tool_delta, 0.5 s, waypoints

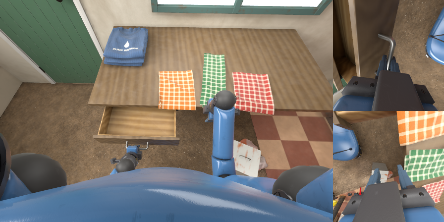R 217 677 340, 1 98 21, 4 -21 98, 50. L -169 835 207, 2 82 57, -2 57 -82, 12. Base. Camera 1545, 0 88 47, 100 0 0

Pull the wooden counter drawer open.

R500500500 L499543470487500501488 B500500500
